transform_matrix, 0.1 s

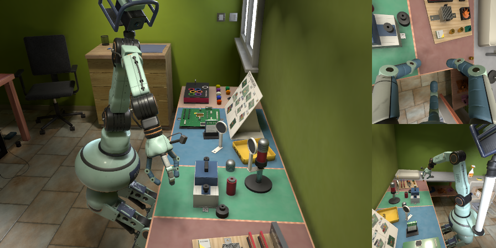R 337 -424 202, 35 -29 -89, -45 -89 11, 59, tips 0 -38 147, 32 19 146, -32 19 146. Base. Camera 557 -1151 820, -19 86 -48, 98 20 -2
matrix: 0.823 -0.449 0.347 0.337 -0.362 -0.886 -0.290 -0.424 0.437 0.113 -0.892 0.202; gripper: 0.059; thumb: 0.000 -0.038 0.147; index: 0.032 0.019 0.146; middle: -0.032 0.019 0.146
base: 0.000 0.000 0.000

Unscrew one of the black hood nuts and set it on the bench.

matrix: 0.871 -0.365 0.328 0.378 -0.298 -0.925 -0.237 -0.397 0.390 0.108 -0.915 0.183
